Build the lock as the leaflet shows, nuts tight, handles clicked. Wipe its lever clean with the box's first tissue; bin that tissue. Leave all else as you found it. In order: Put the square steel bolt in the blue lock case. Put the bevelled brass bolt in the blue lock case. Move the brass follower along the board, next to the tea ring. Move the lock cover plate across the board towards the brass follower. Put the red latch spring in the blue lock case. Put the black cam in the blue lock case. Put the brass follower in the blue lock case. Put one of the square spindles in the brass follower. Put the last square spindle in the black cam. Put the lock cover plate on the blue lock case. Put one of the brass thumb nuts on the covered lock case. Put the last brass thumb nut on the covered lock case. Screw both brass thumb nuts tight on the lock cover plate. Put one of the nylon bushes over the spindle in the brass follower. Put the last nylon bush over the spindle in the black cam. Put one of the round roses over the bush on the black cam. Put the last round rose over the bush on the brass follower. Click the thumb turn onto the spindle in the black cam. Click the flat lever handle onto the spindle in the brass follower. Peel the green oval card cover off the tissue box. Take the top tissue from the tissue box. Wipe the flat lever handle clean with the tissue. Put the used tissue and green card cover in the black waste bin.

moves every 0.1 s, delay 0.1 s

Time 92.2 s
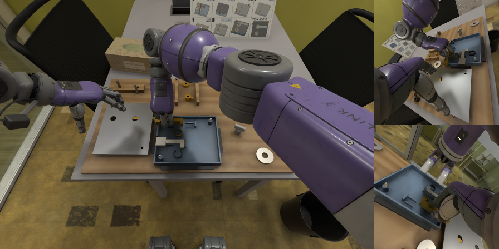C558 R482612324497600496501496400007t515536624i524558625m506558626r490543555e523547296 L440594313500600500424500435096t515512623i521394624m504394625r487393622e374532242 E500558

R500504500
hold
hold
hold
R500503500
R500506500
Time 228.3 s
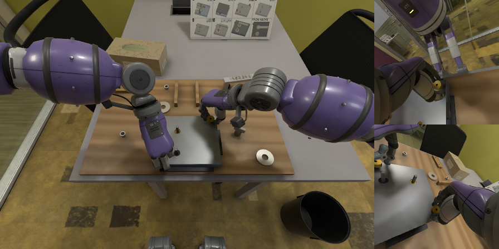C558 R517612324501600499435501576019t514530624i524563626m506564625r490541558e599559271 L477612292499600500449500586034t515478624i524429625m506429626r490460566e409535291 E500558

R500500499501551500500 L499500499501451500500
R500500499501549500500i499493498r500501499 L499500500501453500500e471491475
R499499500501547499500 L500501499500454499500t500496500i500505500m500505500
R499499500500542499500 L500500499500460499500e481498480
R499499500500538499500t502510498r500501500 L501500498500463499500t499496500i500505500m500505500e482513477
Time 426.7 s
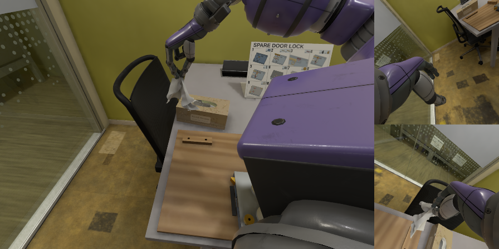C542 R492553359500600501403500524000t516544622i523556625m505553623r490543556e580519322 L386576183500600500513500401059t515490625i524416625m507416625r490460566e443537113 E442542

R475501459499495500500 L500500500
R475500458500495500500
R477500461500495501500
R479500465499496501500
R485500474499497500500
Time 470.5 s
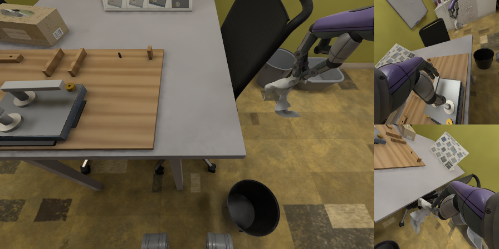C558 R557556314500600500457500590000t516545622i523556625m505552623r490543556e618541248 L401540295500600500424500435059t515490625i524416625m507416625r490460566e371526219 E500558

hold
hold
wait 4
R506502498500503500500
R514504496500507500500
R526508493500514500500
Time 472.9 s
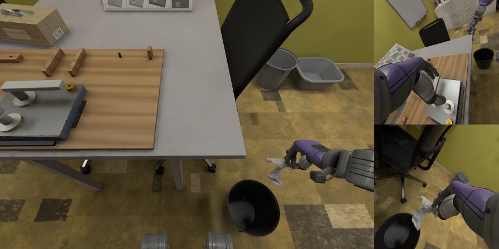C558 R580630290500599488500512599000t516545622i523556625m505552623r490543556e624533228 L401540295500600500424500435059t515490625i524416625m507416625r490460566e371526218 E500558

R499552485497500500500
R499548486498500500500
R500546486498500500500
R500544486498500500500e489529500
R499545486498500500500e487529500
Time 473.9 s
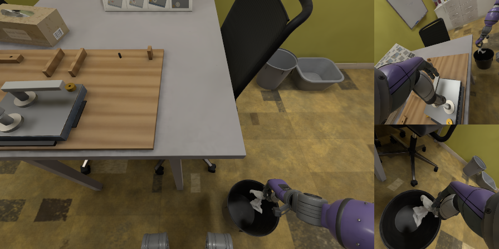C558 R579683274500598478500522598000t516545622i523556625m505552623r490543556e611569227 L401540295500600500424500435059t515490625i524416625m507416625r490460566e372527218 E500558

R500543487498500500500
R500540488498500499500
R499533488
R499521492499500500500
R500511496
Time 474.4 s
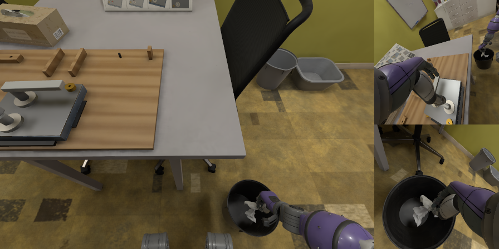C558 R579704266500597475500525597000t516545622i523556625m505552623r490543556e596584225 L401540295500600500424500435059t515490625i524416625m507416625r490460566e371527218 E500558

hold
hold
R501500500
hold
hold
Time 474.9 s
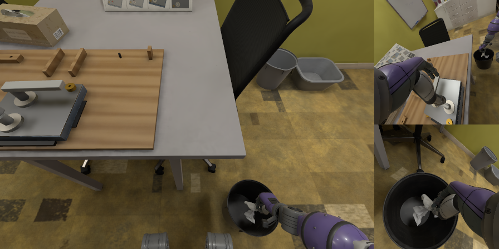C558 R579706266500597474500526597000t516545622i523556625m505552623r490543556e594586226 L401540295500600500424500435059t515490625i524416625m507416625r490460566e371527218 E500558

hold
hold
hold
hold
hold
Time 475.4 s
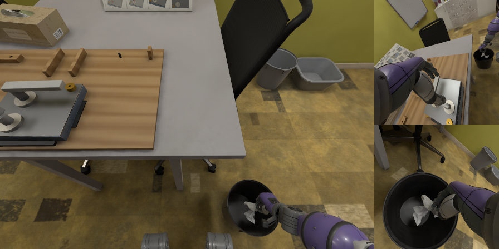C558 R579706266500597474500526597000t516545622i523556625m505552623r490543556e594586225 L401540295500600500424500435059t515490625i524416625m507416625r490460566e371527218 E500558

hold
hold
hold
hold
hold
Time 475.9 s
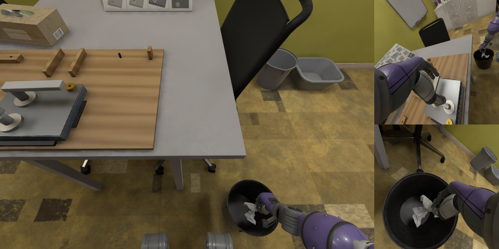C558 R579706266500597474500526597000t516545622i523556625m505552623r490543556e594586225 L401540295500600500424500435059t515490625i524416625m507416625r490460566e372527218 E500558

Rt501513495i498491497
Rt500504498i499498498m501503500r500499502
Rt499486502i500510500m501515502r500499505
Rt499473502i500519500m501522502r500497507
Rt499473502i501518500m500520501r500498508
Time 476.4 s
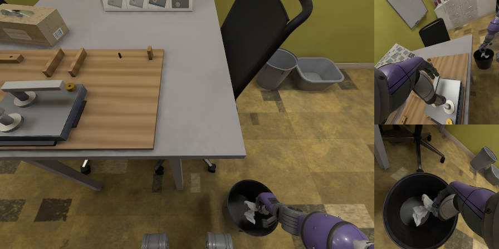C558 R579706266500597474500526597008t516539623i523562625m506562624r490542559e594586225 L401540295500600500424500435059t515490625i524416625m507416625r490460566e372527218 E500558

Ri500511500m500511500
Rt500494500
Ri500501500
hold
hold
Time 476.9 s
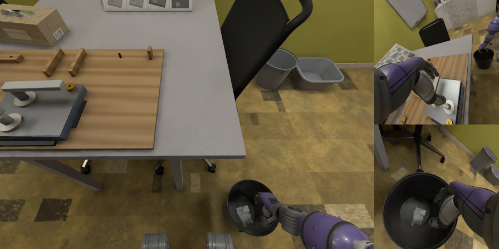C558 R579706266500597474500526597045t515517624i524577625m506577625r490540566e594586225 L401540295500600500424500435059t515490625i524416625m507416625r490460566e372527218 E500558

R500499500
R500495500
R500488500e513490502
R500477500
R500468501
R500463499
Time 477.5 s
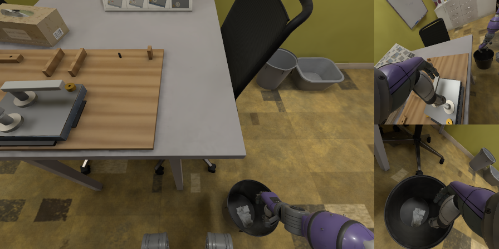C558 R579700266500597474500526597045t515517624i524577625m506577625r490540566e600582225 L401540295500600500424500435059t515490625i524416625m507416625r490460566e371526218 E500558

R500460499
R500460500
R500460500
R500462500
R500464501
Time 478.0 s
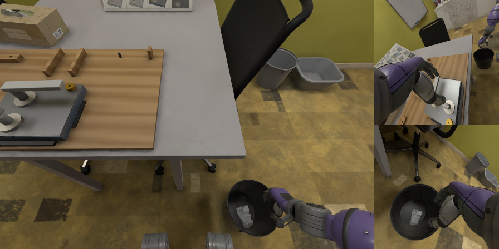C558 R579678266500597474500526597045t515517624i524577625m506577625r490540566e613566224 L401540295500600500424500435059t515490625i524416625m507416625r490460566e371526218 E500558

R500475500
R500484500
R500493500
hold
hold
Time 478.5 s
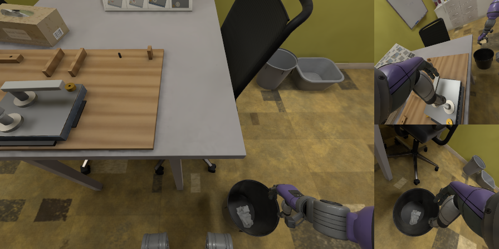C558 R579666266500597474500526597045t515517624i524577625m506577625r490540566e618556224 L401540295500600500424500435059t515490625i524416625m507416625r490460566e371526219 E500558

hold
hold
hold
hold
hold
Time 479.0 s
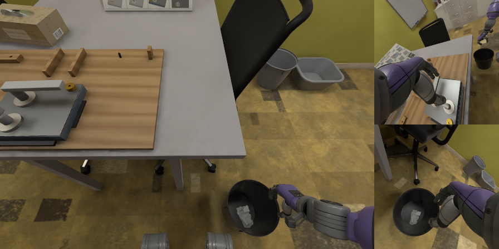C558 R579666266500597474500526597045t515517624i524577625m506577625r490540566e618556224 L401540295500600500424500435059t515490625i524416625m507416625r490460566e371526218 E500558

hold
hold
hold
hold
hold
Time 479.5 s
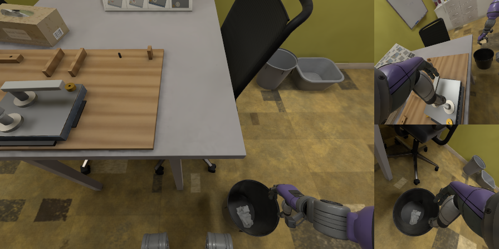C558 R579666266500597474500526597045t515517624i524577625m506577625r490540566e618556224 L401540295500600500424500435059t515490625i524416625m507416625r490460566e371526218 E500558

done
